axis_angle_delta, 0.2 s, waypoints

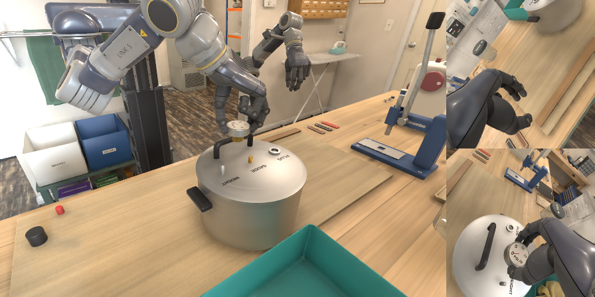R 623 -13 250, 0 0 -100, 25 97 0, 40, tips 16 18 125, 24 73 125, 6 73 125, -11 43 56, -22 42 51. L 362 433 205, -1 0 -100, -91 41 1, 31, tips 15 -24 124, 24 -70 126, 6 -70 126, -10 -40 66, -21 -39 60. Base. Camera 966 -279 450, -72 48 -50, 55 83 0

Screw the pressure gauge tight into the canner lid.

right position: 1.4 2.6 -1.5; rotation: 0.03 -0.09 1.00 4.5; gripper: 2.6; thumb: 0.1 2.0 -0.4; index: -0.1 -1.1 -0.2; middle: 0.0 -0.9 -0.2; ring: 0.0 0.0 0.0; little: 0.1 -0.2 0.1
left position: 0.0 0.0 0.0; gripper: 3.2; thumb: 0.0 -0.1 0.0; middle: 0.0 0.0 -0.1; ring: 0.0 0.0 -0.2; little: -0.1 0.0 -0.1
base: -0.1 0.0 0.0
